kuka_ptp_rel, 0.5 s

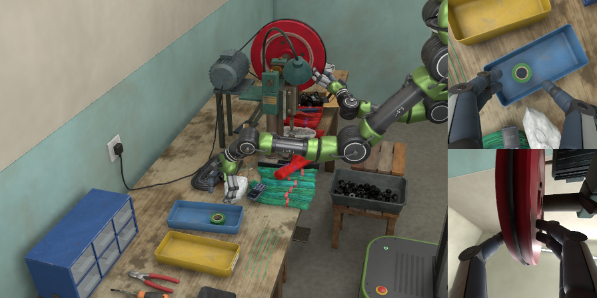R joints -12 -13 109 -105 -73 26, 537 -294 300, 81 -31 49, 26 95 16, 37, tips 0 -26 145, 12 28 146, -12 28 146. L joints 12 33 64 10 -53 132, 751 392 85, 17 36 -92, 91 -42 0, 65, tips 0 42 145, 12 -40 147, -12 -41 147. Torso joints 592. Camera 216 1625 1085, 32 -79 -52, -94 -34 -6

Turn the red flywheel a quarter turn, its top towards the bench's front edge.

R: PTP_REL {A1 1.57, A2 7.12, A3 -15.98, A4 -6.78, A5 -5.67, A6 20.33}
R: GRIP(21.8)
L: PTP_REL {A1 0.03, A2 -0.14, A3 0.31, A4 0.03, A5 -0.12, A6 -0.01}
L: GRIP(66.0)
